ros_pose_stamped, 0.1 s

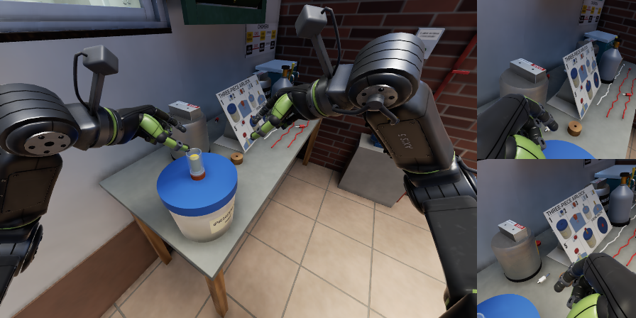R 448 -78 329, 14 67 -73, 98 -21 0, 34, tips 15 13 124, 15 80 125, 7 44 74, -10 40 66, -21 39 60. L 459 90 304, 22 -70 -68, -97 -23 -7, 39, tips 15 -10 124, 15 -83 125, 6 -43 74, -10 -40 65, -21 -39 59. Base. Head -5 38. Camera 108 -8 510, 78 -7 -62, -9 -100 0
right_pose: {position: {x: 0.4476, y: -0.0780, z: 0.3287}, orientation: {x: -0.722, y: -0.586, z: -0.287, w: 0.230}}
right_gripper: {position: 0.0336}
right_thumb: {thumb_x: 0.0151, thumb_y: 0.0133, thumb_z: 0.1242}
right_index: {index_x: 0.0154, index_y: 0.0798, index_z: 0.1253}
right_middle: {middle_x: 0.0066, middle_y: 0.0439, middle_z: 0.0742}
right_ring: {ring_x: -0.0097, ring_y: 0.0401, ring_z: 0.0658}
right_little: {little_x: -0.0213, little_y: 0.0388, little_z: 0.0596}
left_pose: {position: {x: 0.4585, y: 0.0899, z: 0.3040}, orientation: {x: 0.710, y: -0.582, z: 0.331, w: 0.219}}
left_gripper: {position: 0.0386}
left_thumb: {thumb_x: 0.0150, thumb_y: -0.0097, thumb_z: 0.1242}
left_index: {index_x: 0.0153, index_y: -0.0835, index_z: 0.1254}
left_middle: {middle_x: 0.0062, middle_y: -0.0433, middle_z: 0.0743}
left_ring: {ring_x: -0.0097, ring_y: -0.0403, ring_z: 0.0645}
left_little: {little_x: -0.0211, little_y: -0.0385, little_z: 0.0592}
base: {forward: 0.0000, left: 0.0000, turn_left: 0.000}
head: {pan: -0.088, tilt: 0.669}

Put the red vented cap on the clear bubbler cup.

right_pose: {position: {x: 0.4477, y: -0.0779, z: 0.3286}, orientation: {x: -0.722, y: -0.586, z: -0.287, w: 0.230}}
right_gripper: {position: 0.0332}
right_thumb: {thumb_x: 0.0148, thumb_y: 0.0129, thumb_z: 0.1243}
right_middle: {middle_x: 0.0066, middle_y: 0.0432, middle_z: 0.0735}
right_ring: {ring_x: -0.0098, ring_y: 0.0400, ring_z: 0.0653}
right_little: {little_x: -0.0211, little_y: 0.0388, little_z: 0.0597}
left_pose: {position: {x: 0.4855, y: 0.1036, z: 0.3202}, orientation: {x: 0.691, y: -0.600, z: 0.382, w: 0.125}}
left_gripper: {position: 0.0389}
left_thumb: {thumb_x: 0.0150, thumb_y: -0.0091, thumb_z: 0.1246}
left_index: {index_x: 0.0154, index_y: -0.0844, index_z: 0.1250}
left_middle: {middle_x: 0.0060, middle_y: -0.0432, middle_z: 0.0743}
left_ring: {ring_x: -0.0097, ring_y: -0.0404, ring_z: 0.0659}
left_little: {little_x: -0.0209, little_y: -0.0387, little_z: 0.0589}
base: {forward: -0.0003, left: 0.0000, turn_left: 0.000}
